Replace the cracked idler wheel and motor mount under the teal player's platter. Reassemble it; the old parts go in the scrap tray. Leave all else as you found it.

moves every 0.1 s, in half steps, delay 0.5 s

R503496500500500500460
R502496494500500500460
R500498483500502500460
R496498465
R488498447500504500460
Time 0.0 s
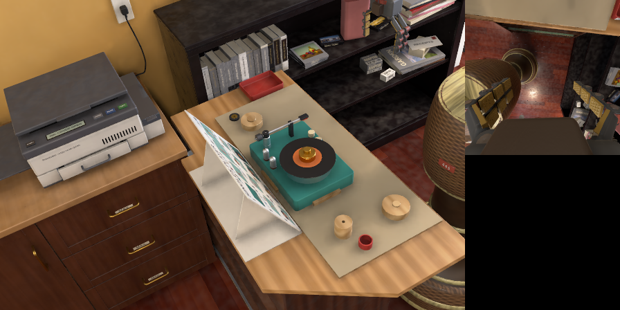C545 R600739599501600500443501582132e670610550

R484496430499504502460
R480496414499506502460
R478496400499508502460
R475496394499508502460
R473496390497508500464
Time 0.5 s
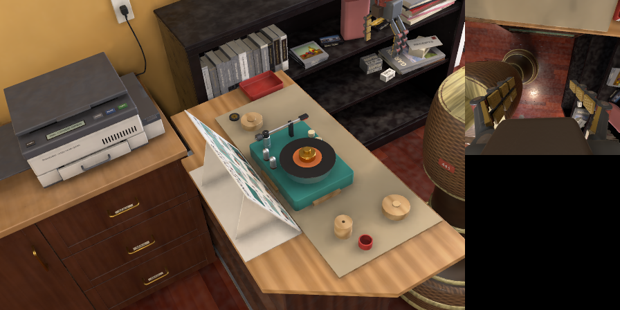C545 R599739593501600500444501583111e671610548

R472498389497508500500
R472498389496508502500
R473498390496508502500
R473498390496508502500
R472498389497508500500
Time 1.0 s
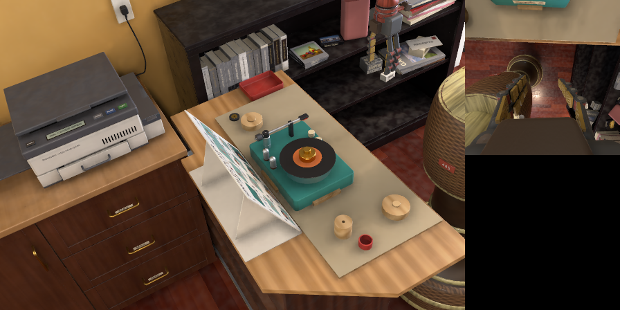C545 R593738569501600501450499586065e675610546

R472496389494508501500
R472496389494508501500
R472496389496508502500
R472498389497508500500
R472498389497508500500
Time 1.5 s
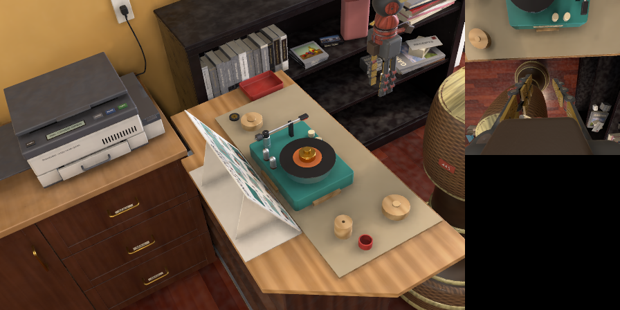C545 R586739541500600502456499590048e671610545

R472498389496508499500
R473496390496508499500
R472496391496508502500
R470496390496510502500
R470498390497508500500
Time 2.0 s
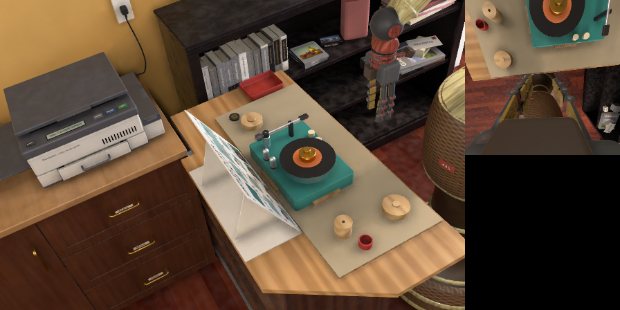C545 R579739516500600501462499592048e663610542

R470502390497508500500
R470508390497508500500
R472518391497508500500
R472530391497508500500
R473542397497508500500
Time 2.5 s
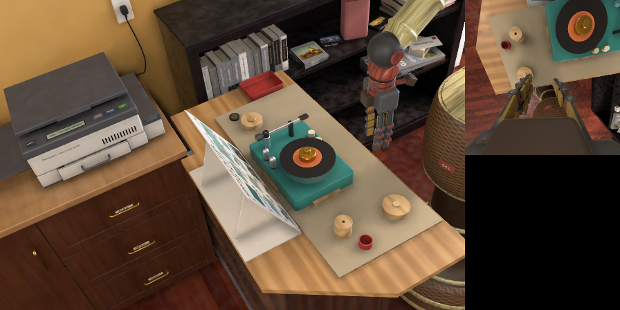C545 R571738485500600501470499595048e648614529

R474552405497508500500
R479560426496506502500
R485564445496504502500
R491566464
R494568478497502500500
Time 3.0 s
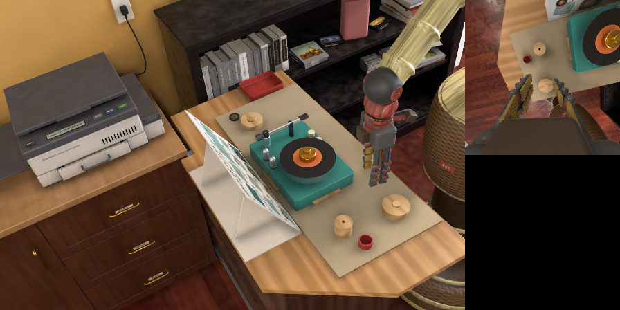C545 R564745457500600501476499597048e635622513

R495568489
R497568498
R499568502
R499568504
R500562503
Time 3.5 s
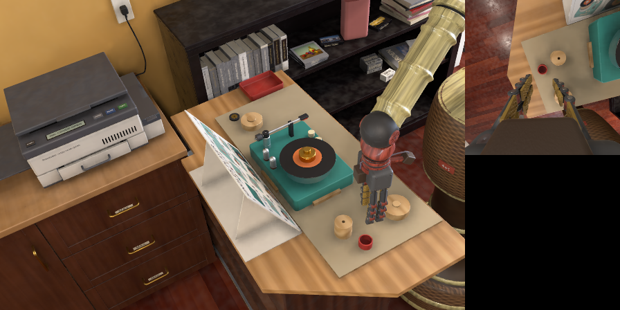C545 R561761443500600501480499598048e626632501

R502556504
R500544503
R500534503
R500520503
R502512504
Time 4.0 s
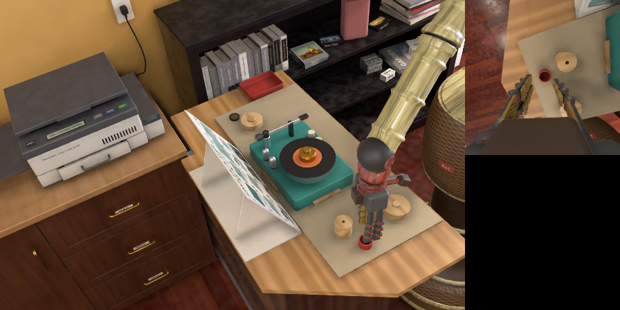C545 R560779442500600500480500598048e620641496

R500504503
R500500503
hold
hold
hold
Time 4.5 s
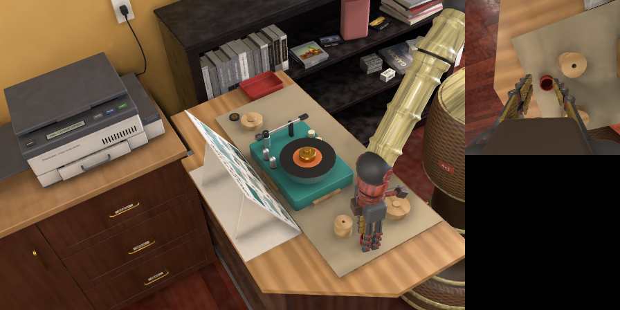C545 R560788442500600500480500598048e617645493

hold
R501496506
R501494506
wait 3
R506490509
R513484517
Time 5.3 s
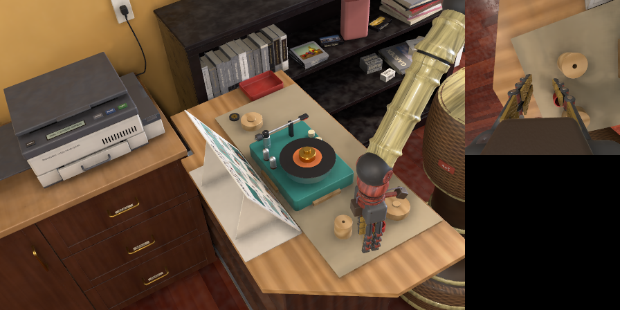C545 R560788443500600500480500598048e617645493

R523476526
R532474535
R535480540
R535492540
R530504537
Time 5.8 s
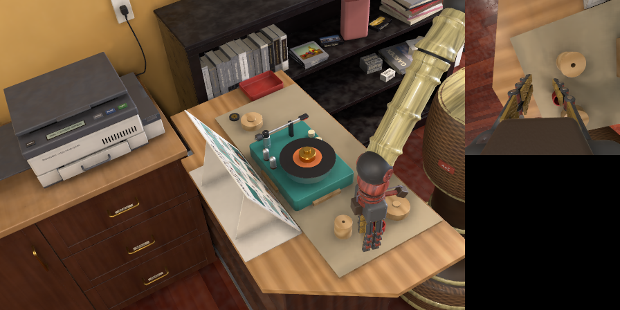C545 R561787444500600500480500598048e618643495

R525510530
R516514522
R512514514
R507512507
R502508504
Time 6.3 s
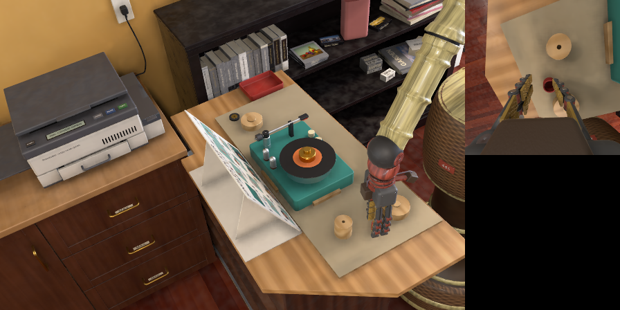C545 R569784452500600500480500598048e623638499

hold
R500498503
hold
hold
hold
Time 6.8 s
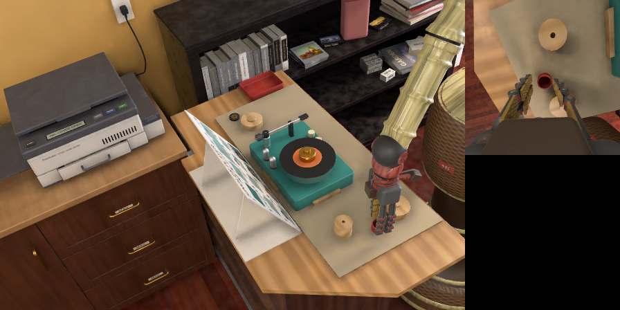C545 R572788455500600500480500598048e623638500

R503500507
R505504511
R503508512
R501508508
R501510506
R500508503
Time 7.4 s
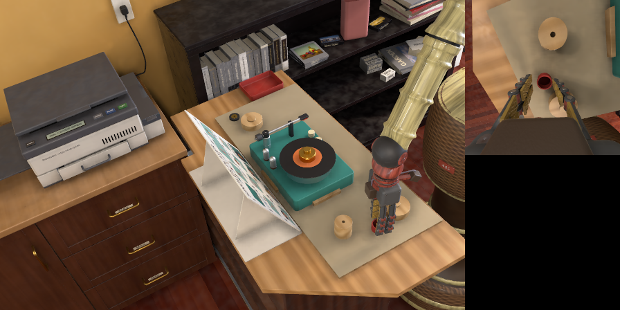C545 R572788455500600500480500598048e623638500

hold
hold
R503496502500500500468
hold
hold
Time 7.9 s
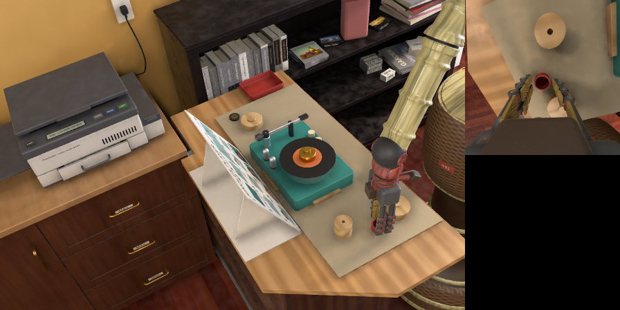C545 R572791457500600500480500598048e622639500

R500498503
hold
hold
hold
hold
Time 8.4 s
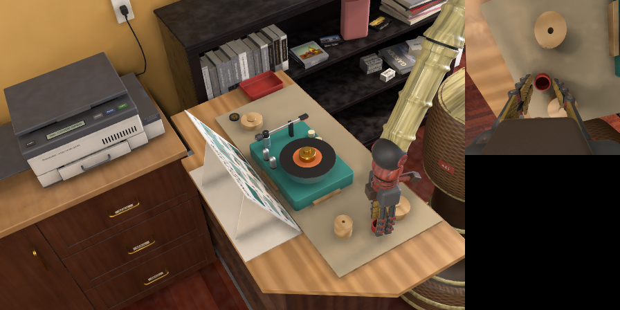C545 R573791457500600500480500598048e622639500

R500498503
hold
hold
R500498503500500500492
hold
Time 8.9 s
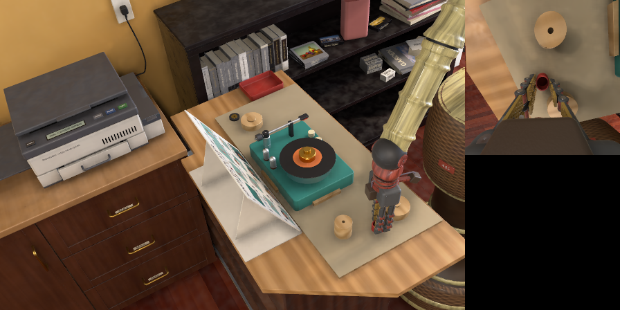C545 R572791457500600500480500598024e622639500

hold
hold
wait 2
R500490503
R501482506
R499466512
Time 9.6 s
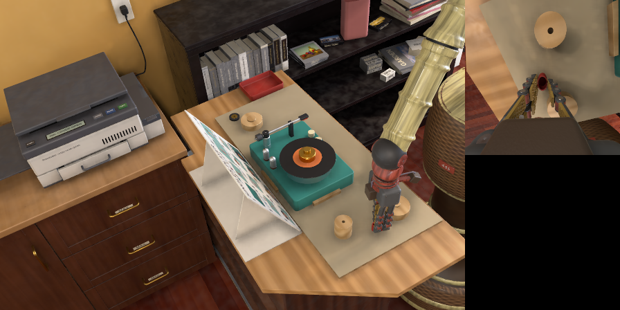C545 R572791457500600500480500598022e622639500

R500454524500496500500
R497444542499492502500
R497446559500488500500
R494452577500486500500
R493462589503482500500
R491474599503480500500
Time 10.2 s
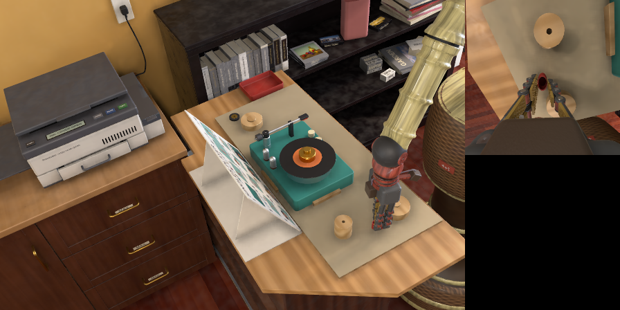C545 R573788458500600500480500598022e624637501

R491482605503480500500
R492490607500480500500
R492494610502478501500
R492498610503478500500
R491500609503478500500
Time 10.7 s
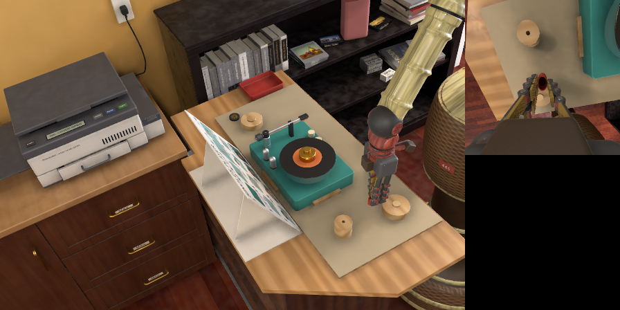C545 R571776475500600499468500595022e630627516

R492508607503478500500
R492514607503480502500
R493528599503482502500
R496540588502482501500
R497550569503486500500
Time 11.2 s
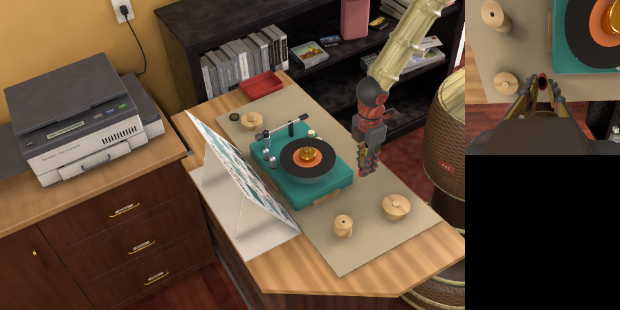C545 R569774499500600499453501588022e631624526

R495550551502490501500
R499544532502494501500
R502534518502496501500
R503522510
R500512503
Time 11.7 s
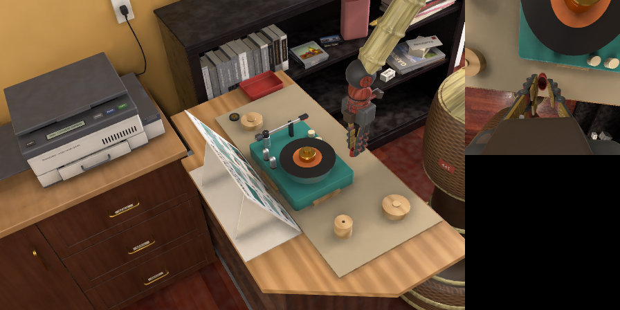C545 R567780524500600499438501579022e627626536

hold
hold
R503500500500500500525
hold
hold
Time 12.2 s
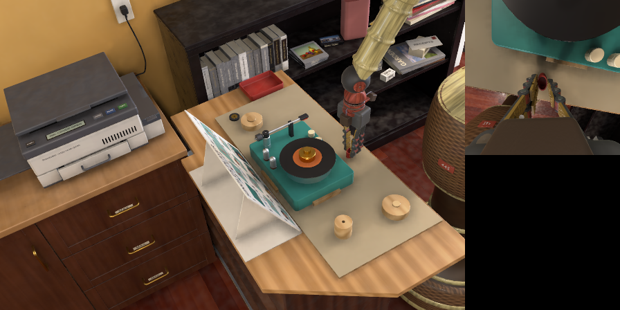C545 R566791532500600500434500575021e619631539

hold
hold
hold
hold
hold
R503494500
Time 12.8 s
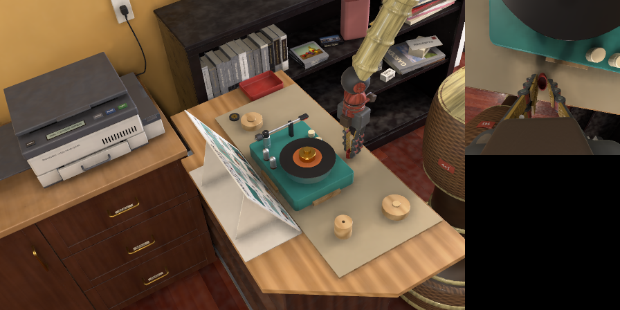C545 R566791532500600500434500575022e619632539

R503488500
R501478498
R502462501
R500446500500500503489
R493430495500498503500
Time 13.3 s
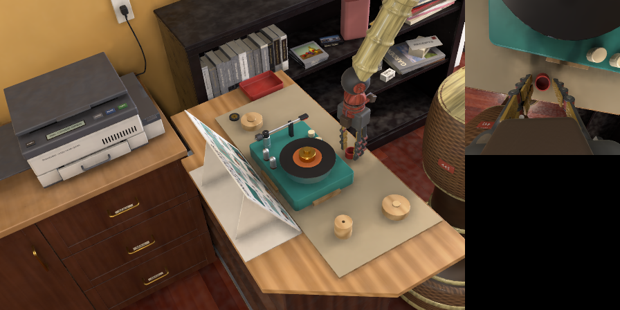C545 R566791532500600500434500575047e619632539

R485422490500494500500
R466412483501490498500
R449408475500486497500
R433412467498482499500
R423424460500480500500
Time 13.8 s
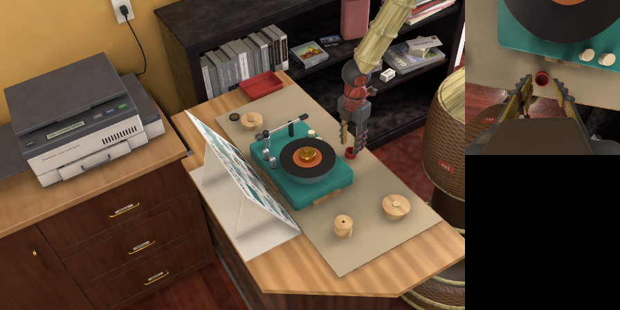C545 R566783532499600500434500575047e624628539

R414440455500478500500
R409456455500476500500
R415476457500478500500
R426492462500480500500
R444508472499484502500
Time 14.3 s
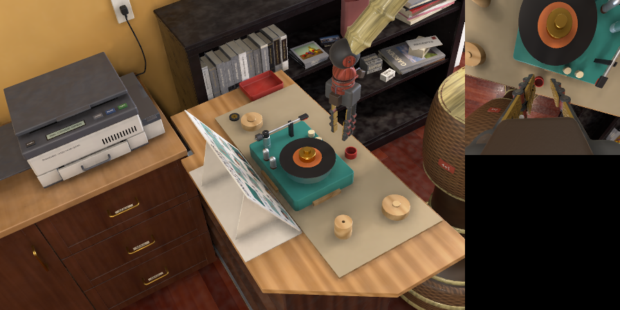C545 R552760525500600500425500566036e630622538

R458516480499488502500
R475518487499492502500
R485516490
R495512494
R501508498
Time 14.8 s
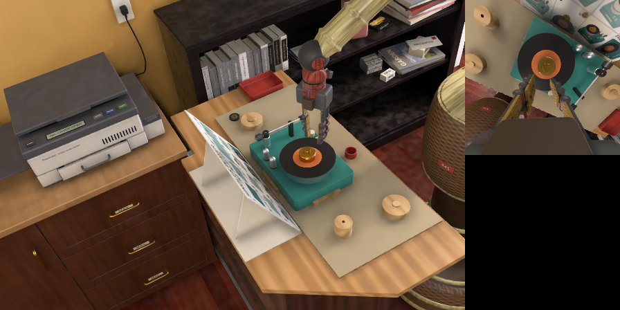C545 R531756515501600500414501551036e617628533

hold
hold
hold
hold
hold
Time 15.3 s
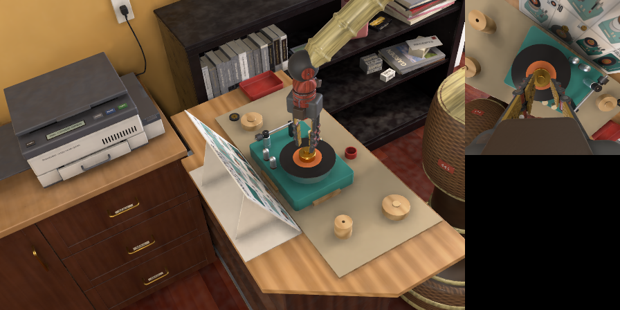C545 R527760513501600500412501548036e612631532

hold
R504498498
hold
R504496498
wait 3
R505502496
R506508495
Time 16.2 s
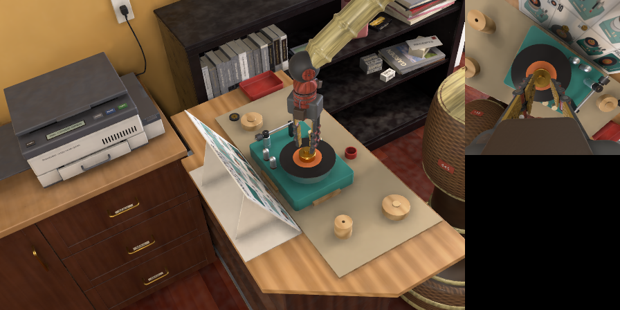C545 R527761512500600500412500548036e612631532

R506512495
R503512495
R504512498
R503510500
hold
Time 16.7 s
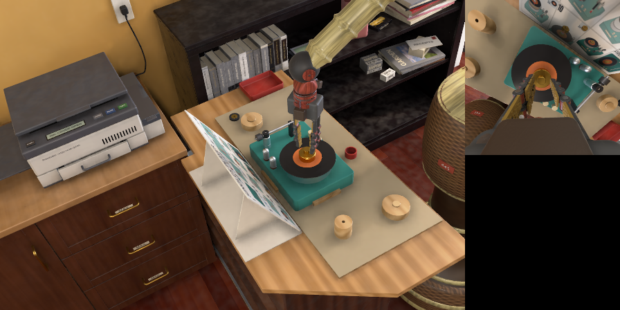C545 R528761512500600500412500548036e612631532

hold
R503496500500500500474
hold
hold
hold
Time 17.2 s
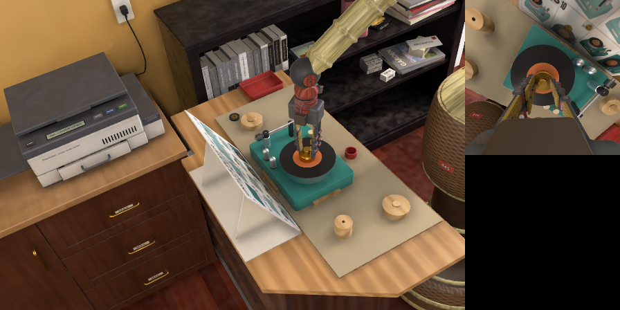C545 R528765511500600500412500548036e611633531

hold
hold
hold
hold
hold
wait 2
